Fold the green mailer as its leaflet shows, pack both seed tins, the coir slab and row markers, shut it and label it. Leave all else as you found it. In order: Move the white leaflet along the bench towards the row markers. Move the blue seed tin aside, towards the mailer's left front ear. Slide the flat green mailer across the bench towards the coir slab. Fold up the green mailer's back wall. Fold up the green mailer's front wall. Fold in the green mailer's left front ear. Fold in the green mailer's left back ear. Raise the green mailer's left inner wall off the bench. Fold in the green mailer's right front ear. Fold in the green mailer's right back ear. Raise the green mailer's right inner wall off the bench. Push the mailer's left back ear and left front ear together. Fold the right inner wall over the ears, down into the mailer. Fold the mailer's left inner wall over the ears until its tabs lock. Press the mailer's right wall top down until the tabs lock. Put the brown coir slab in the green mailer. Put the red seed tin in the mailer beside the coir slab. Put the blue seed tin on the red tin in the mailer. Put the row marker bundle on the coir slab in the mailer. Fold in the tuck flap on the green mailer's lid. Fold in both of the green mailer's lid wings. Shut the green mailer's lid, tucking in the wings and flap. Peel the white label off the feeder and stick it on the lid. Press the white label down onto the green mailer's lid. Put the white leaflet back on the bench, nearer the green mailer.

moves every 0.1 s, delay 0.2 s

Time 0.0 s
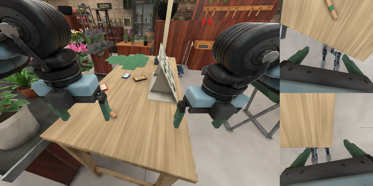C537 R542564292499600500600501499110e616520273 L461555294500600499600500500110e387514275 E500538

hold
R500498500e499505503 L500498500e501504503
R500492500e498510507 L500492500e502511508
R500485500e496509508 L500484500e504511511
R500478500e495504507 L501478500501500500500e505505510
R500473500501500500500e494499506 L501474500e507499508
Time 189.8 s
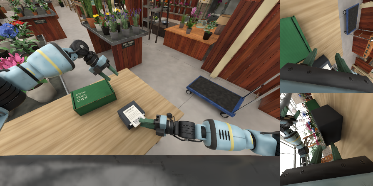C549 R500618300405520524515597480029e622584262 L460595366558581503581442505059e394551294 E500550

hold
R500500500500500500475
hold
R500500500
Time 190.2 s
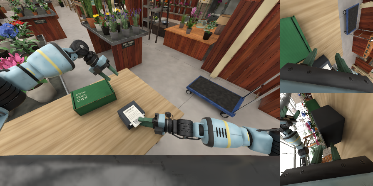C549 R499618301405520524515597480019e620583265 L460595366558581503581442505059e394551294 E500550

hold
R501506499
R502501498
R503494497
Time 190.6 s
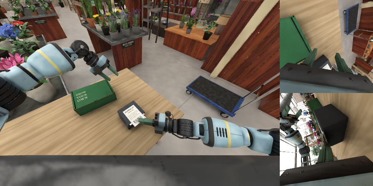C549 R498616302404518524514597482000e621583265 L460595366558581503581442506059e394551294 E500550

R506485493
R509478489
R511476486e515491486
R514475483e517490482
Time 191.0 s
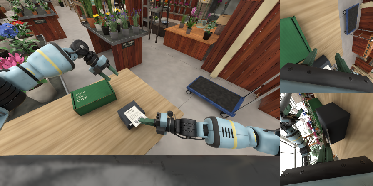C549 R500611299405520524515597481000e623581264 L460595366558581503581442505059e394551294 E500550

R517475479e519486480
R516479480e517485482
R509489488500500500500e510491489
Re503497497
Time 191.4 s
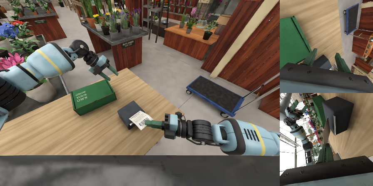C549 R507600291405520524516597480000e630576256 L460595365558581503581442505059e394551294 E500550

R499500500
hold
R498498501 L497499500500499501494
R488488508500501500500 L483497501498494507500
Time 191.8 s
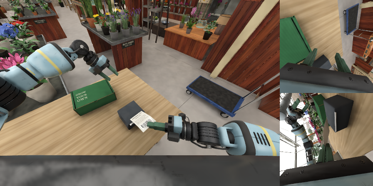C549 R508599290405520524516597480000e633574253 L460595365558581503581442506059e394551294 E500550

R476477515 L466494503495489514485
R466470521500502500500 L453492504493484519500
R461467526500503500500e463520536 L445491504493482522491
R458469527 L443490503493482523500
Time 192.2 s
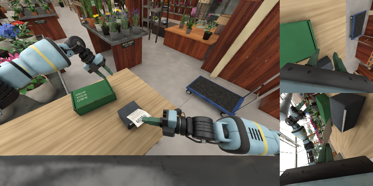C549 R501592294405520525515597480000e628578258 L450593366545589505587455518044e393547294 E500550

R456471528500502501500 L445489503492482523495
R455476530500503501500 L454491502493484520500
R455480532500503500500 L466492501495488515500
R453488533500503500500e449497531 L481495501497494509500
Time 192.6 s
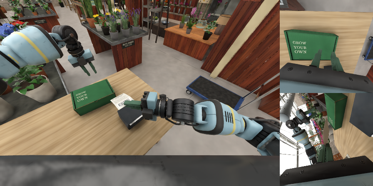C549 R482579307406520528514597480000e610585275 L426589368512599502588488546030e393538294 E500550

R452495534e450496526
R454504535500502500500e452498519
R455512536500503500500e453498514
R457519536500503500500
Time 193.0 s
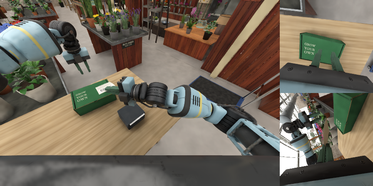C549 R461575322407520531513597479000e587584289 L419588368501600499585500553030e395535295 E500550

R459525535500502500500
R462530535500502500500
R465532533500503500500
R472530528
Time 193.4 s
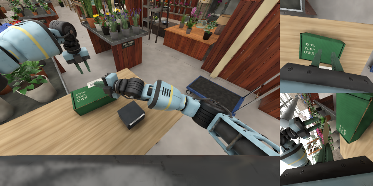C549 R442583337408520534513597478000e567582294 L419587368501600499585500553030e395535295 E500550

R479523521501502500500
R490513512
R498506504
hold
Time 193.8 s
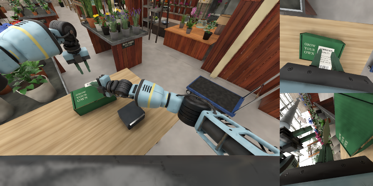C549 R430594348409520536512597478000e551578296 L419587368501600499585500553030e395535295 E500550

hold
hold
hold
R500513499 L502515496
R499526498 L504530492
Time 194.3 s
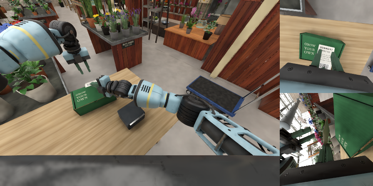C549 R430595349409520537512597478000e550578296 L419587368501600499585500553030e395535295 E500550

R499528497 L504534492
R501523497 L505527493501500500500e493508496
R503520496 L503516495
R503517496 L501504499
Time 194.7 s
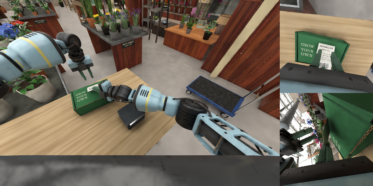C549 R430604347409520537512597478000e549581294 L421599365501600499585500553030e393540294 E500550

R503516496
R502514497 L500501500
R501508499
hold
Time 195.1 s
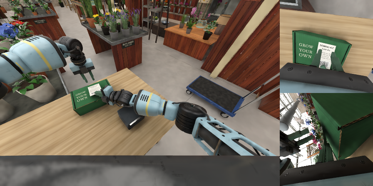C549 R431612346409520537512597478000e549584292 L421601365501600500585500553030e392540293 E500550

hold
L501513499
L502527499
L501530499
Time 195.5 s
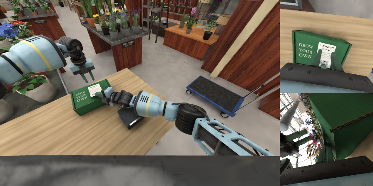C549 R432613345409520537512597478000e549585291 L421602365501600500585499553030e392540293 E500550

L501525500500500499500
L501521500
L500517500
L500509500
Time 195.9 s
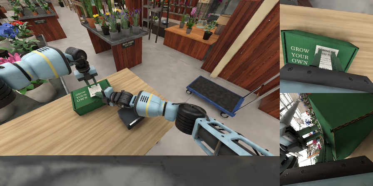C549 R432613345409520537512597478000e549585291 L422614364501600499585499553030e392546294 E500550

hold
R500501499499500500500 L499509500
hold
hold
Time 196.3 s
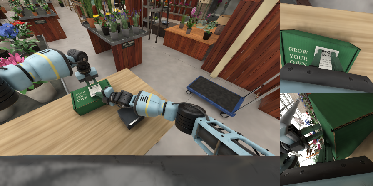C549 R431613346409520537512597478000e548585292 L422615364501600500585499553030e393547294 E500550

R500497499500500500514
R500494498499501500500
R500495498 L499509500500500500500
R500498497
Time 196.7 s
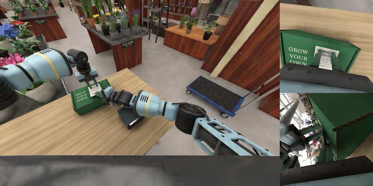C549 R431612346409520537512597478007e548585292 L422615364501600500585499553030e393547294 E500550

R502500497
R503501495
R505501494
R505500493
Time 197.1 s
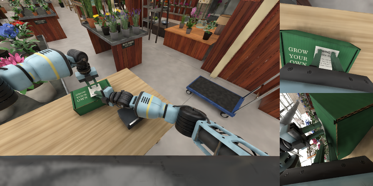C549 R432611344410520538512597477014e549588290 L422615365501600500585499553030e393547294 E500550

R505500491
R508498490
R514493490
R521488491500499498507 L500508500
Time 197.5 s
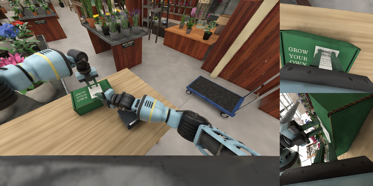C549 R434611340410520538512597477014e553593287 L422615365501600500585499553030e393547294 E500550

R535484490499497492500e540486511 L500500498
R548484490498495486512e553470520 L502493496
R556485489498494483500 L507492489
R558489486498493481507 L512497482
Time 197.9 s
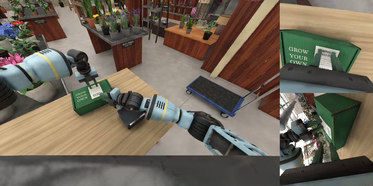C549 R448605335411528535521595477028e565595286 L422615363501600500585500553030e393547293 E500550

R559491486497493481500 L508505485
R560495488497493481508 L503510493
R562498488497493480500 L502503497
R562500487497493480508 L504492495
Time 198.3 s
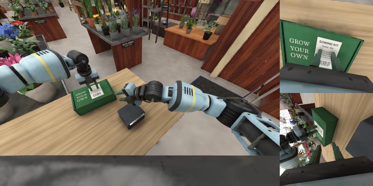C549 R473600329419553526548585477042e589577293 L425615358501600500585499553030e389546291 E500550

R562501487497493481500e536466490 L508492487
R563502487497493481507e534469487 L510499482
R563503487497493481500e531474484 L507507488
R563505487497493480500 L503510495
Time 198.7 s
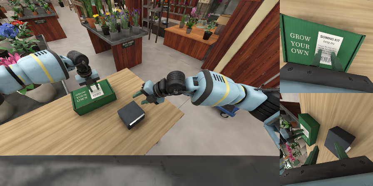C549 R500600323436575517572567480058e606562289 L428613354501600500585499553030e387546290 E500550

R564504487497494480500 L503502497
R564504487496494481500 L504493494
R564502486497494481500 L507492488
R564501485497494481500e520483479 L510499483
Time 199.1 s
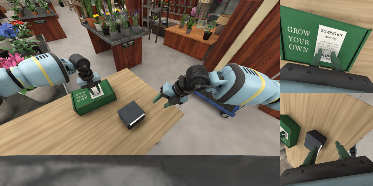C549 R528602317459591509589542486059e620552281 L430615351501600500585499553030e386546289 E500550

R563500485497494481500 L507506488
R561498486497494481500 L503511495
R553497488497495483500 L501509499
R540497491498496487500
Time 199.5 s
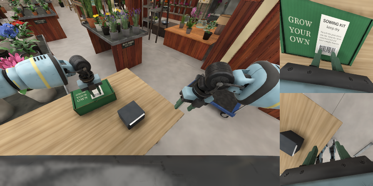C549 R556602311485599503599515493059e629546271 L433615346501600500585499553030e384546287 E500550

R522498495498497493500
hold
R501500501
hold
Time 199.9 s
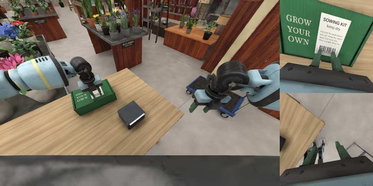C549 R570601307500600499600500499059e634544264 L433616346501600500585500553030e384546288 E500550

hold
hold
R500500500500500500527 L499485500
R500500500500500500540 L497469498500500499511e494484496
R500500500501500500540 L489465491
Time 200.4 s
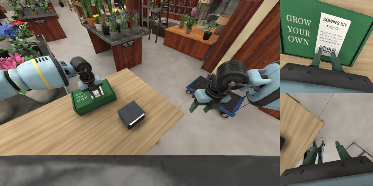C549 R570601307500600499600500499059e634544264 L433616345500600499585500553030e384546288 E500550

R500500500500500500535 L478473481500500500522
L467479474
L459484468499500500524
L456486464
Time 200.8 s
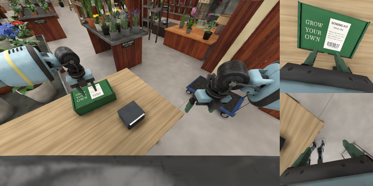C549 R570601307500600499600500499110e634544264 L426602340501600500585499553061e377540282 E500550

L455487463499500500524
L455487464
L457487466500500500516
L464489471
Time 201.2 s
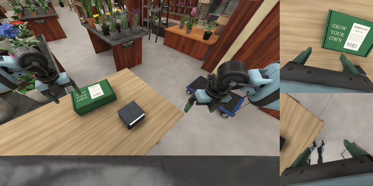C549 R570601307500600499600500499110e634544264 L406595324501600500585499553098e363539263 E500550

L472492478499500500500
L485495488
hold
hold
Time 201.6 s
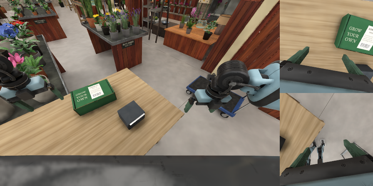C549 R570601307500600499600500499110e634544264 L391591313501600500585499553109e356540245 E500550

hold
hold
hold
B500501501
B498503502
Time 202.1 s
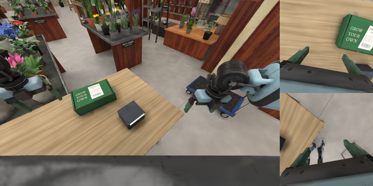C549 R570601307500600499600500499110e634544264 L391591313501600500585499553109e356540244 E500550

B495507504
B493511506
B491514507
B488517509
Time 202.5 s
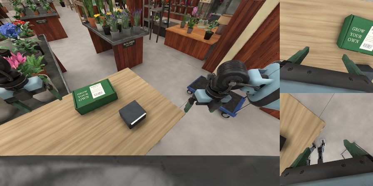C549 R570601307500600499600500499110e634544264 L391590313501600499585499553109e356540244 E500550

B486520511
B484523513
B483526515
B481529516
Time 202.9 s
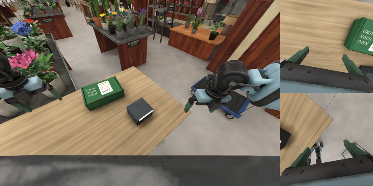C549 R570601307500600499600500499110e635544264 L391590313501600499585499553109e357540245 E500550

B479531517
B478532518
B477534519
B475536520
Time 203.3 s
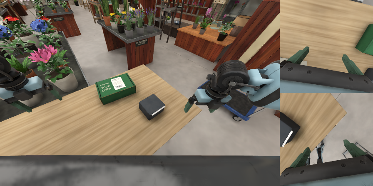C549 R570601307500600499600500499110e636544264 L391591313501600499585499553109e358540246 E500550

B474537521
B475537521
B475537521
B474537521
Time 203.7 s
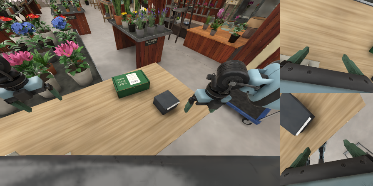C549 R570601307500600499600500499110e637544264 L391591313501600500585499553109e358540247 E500550

B474537521
B475537520
B476536520
B477534519
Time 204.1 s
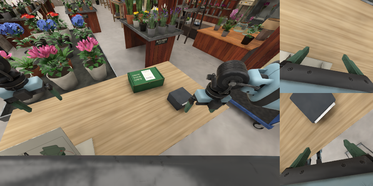C549 R570601307500600499600500499110e636544265 L391591313501600500585499553109e358540246 E500550

B478532518
B479531517
B480529516
B482526515
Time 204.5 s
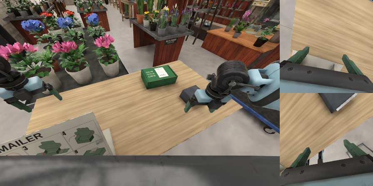C549 R570601307500600499600500499110e636544264 L391591313501600500585499553109e358540246 E500550

B484523514
B486521512
B488518509
B490514508
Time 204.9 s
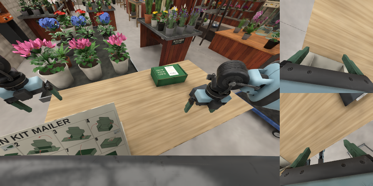C549 R570601307500600499600500499110e635544264 L391591313501600500585499553109e357540246 E500550

B493511506
B495507504
B498504502
hold
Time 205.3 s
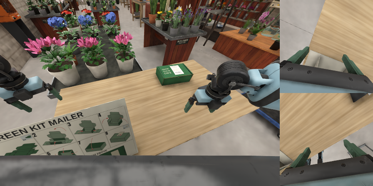C549 R570601307500600499600500499110e635544265 L391591313501600500585499553109e356540245 E500550

hold
hold
hold
hold
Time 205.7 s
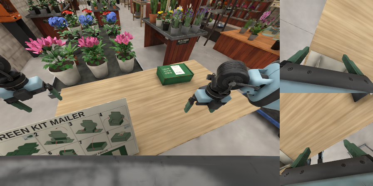C549 R570601307500600499600500499110e634544264 L391591313501600500585499553109e355540244 E500550

hold
hold
L513491496495488502487
L526481491491477503476
L533476488489472504500
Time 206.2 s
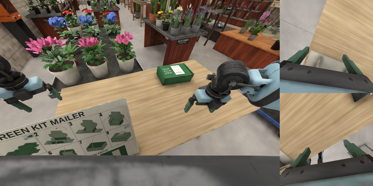C549 R570601307500600499600500499110e634544264 L391591313501600500585499553109e356540244 E500550

L534476486487470504483
L535475486487469504500
L535475486487469504494e512486524
L536476484487469504500
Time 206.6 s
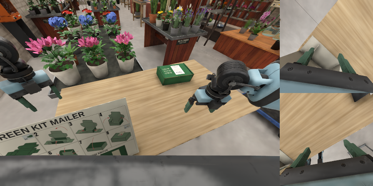C549 R570601307500600499600500499110e634544264 L404581308499599483557515581077e359537255 E500550

L536476484487469504500
L536477483487469504500
L536478483487469504500
L533480484489472503500e506489508
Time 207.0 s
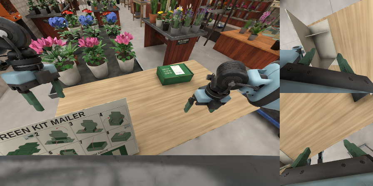C549 R570601307500600499600500499110e634544264 L420570301504593465513534593071e365532265 E500550

L528484486491477503500e504490505
L516491491494486502500e503495503
L505497498e500499501
Le500501500
